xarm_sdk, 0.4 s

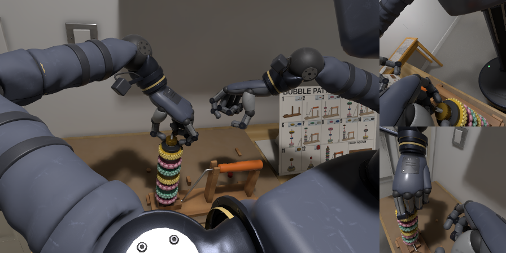R 443 -40 286, -22 39 -89, 87 50 0, 18, tips 17 23 107, 17 70 108, 6 43 74, -10 41 65, -21 39 60. L 444 88 246, 0 1 -100, 56 83 1, 18, tips 17 -24 106, 17 -70 107, 7 -43 74, -10 -41 66, -22 -39 59. Base. Camera -45 266 670, 74 -33 -58, -33 -94 11
right.set_servo_cartesian([443.1, -40.4, 285.8, 179.9, -26.9, 120.0])
right.set_gripper_position(163)
right.move_thumb(16.6, 23.5, 106.6)
right.move_index(17.0, 70.2, 108.1)
right.move_middle(6.3, 43.5, 74.2)
right.move_ring(-9.6, 40.6, 65.5)
right.move_little(-20.8, 38.9, 59.7)
left.set_servo_cartesian([443.8, 88.5, 245.5, 179.6, -0.4, 145.7])
left.set_gripper_position(157)
left.move_thumb(17.2, -23.9, 106.4)
left.move_index(16.9, -69.9, 107.4)
left.move_middle(6.5, -43.4, 74.0)
left.move_ring(-9.8, -40.6, 65.8)
left.move_little(-21.6, -39.5, 59.3)
base.move(0.0, 0.0, 0.0)

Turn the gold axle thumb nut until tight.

right.set_servo_cartesian([442.8, -40.6, 285.7, 179.9, -26.9, 120.0])
right.set_gripper_position(164)
right.move_middle(6.3, 43.5, 74.3)
right.move_ring(-9.6, 40.6, 65.4)
right.move_little(-20.6, 38.9, 59.7)
left.set_servo_cartesian([444.8, 90.1, 246.1, 179.8, -0.2, 191.1])
left.move_index(16.8, -69.9, 107.4)
left.move_middle(6.5, -43.0, 73.5)
left.move_ring(-9.8, -39.9, 65.8)
left.move_little(-21.3, -39.4, 58.7)
